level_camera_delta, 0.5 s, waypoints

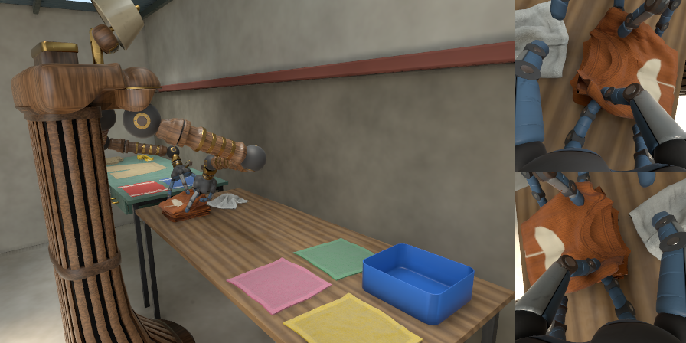R -340 556 1839, -35 82 45, 80 51 -31, 0, tips 0 -13 177, 116 0 177, 0 6 174, -116 0 177. L -433 554 1963, 36 81 -46, 9 -52 -85, 0, tips 0 13 177, 115 0 177, -1 -7 173, -116 0 177. Base. Camera 649, -1 22 98, 100 4 0

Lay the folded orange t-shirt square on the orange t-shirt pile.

R509520507487508496500t500517489i499500500m500481487r500500501 L510521506508493512499t500484490i500500499m500518488r501500501
